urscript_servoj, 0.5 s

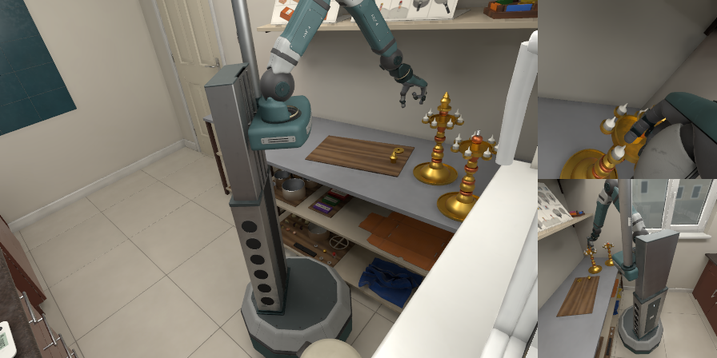R joints -26 30 117 -6 15, 542 265 346, -3 16 -99, 97 25 1, 36, tips 15 12 124, 15 82 126, 6 43 74. Torso joints 810. Base. Camera 244 -1036 865, -21 82 -53, 98 15 -15
servoj([-0.4606, 0.5321, 2.0442, -0.1098, 0.2654])
rq_move(160)
set_thumb([0.015, 0.012, 0.124])
set_index([0.015, 0.082, 0.126])
set_middle([0.006, 0.043, 0.074])
set_torso([0.810])
set_base([0.000, 0.000, 0.0000])

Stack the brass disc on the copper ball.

servoj([-0.5931, 0.8549, 1.8050, -0.1864, 0.1820])
rq_move(159)
set_index([0.015, 0.083, 0.126])
set_base([0.000, 0.000, -0.0004])
